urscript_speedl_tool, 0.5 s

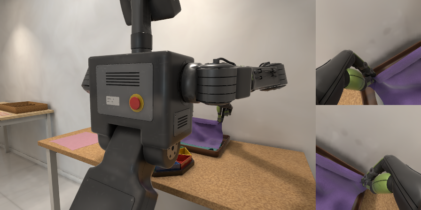R 364 243 1072, -5 99 11, 51 -7 86, 0, tips 15 42 125, 23 46 124, 6 51 127, -10 43 56, -22 42 51. L 205 248 1176, 12 99 0, -53 6 -85, 0, tips 14 -39 125, 24 -48 125, 7 -49 127, -10 -43 56, -22 -42 51. Base. Camera 386, 0 14 99, 100 -1 0

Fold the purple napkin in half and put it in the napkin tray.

speedl(in_tool([0.000, 0.005, 0.002, 0.00, 0.00, 0.00]), a=5) # right
rq_move(255) # right
set_thumb([0.000, 0.000, 0.000]) # right
set_index([0.000, 0.000, 0.000]) # right
set_middle([0.000, 0.000, 0.000]) # right
set_ring([0.000, 0.000, 0.000]) # right
set_little([0.000, 0.000, 0.000]) # right
speedl(in_tool([0.001, -0.004, 0.002, 0.01, 0.00, 0.01]), a=5) # left
rq_move(254) # left
set_thumb([0.000, 0.000, 0.000]) # left
set_index([0.000, 0.000, 0.000]) # left
set_middle([0.000, 0.000, 0.000]) # left
set_ring([0.000, 0.000, 0.000]) # left
set_little([0.000, 0.000, 0.000]) # left
set_base([0.000, 0.000, 0.000])
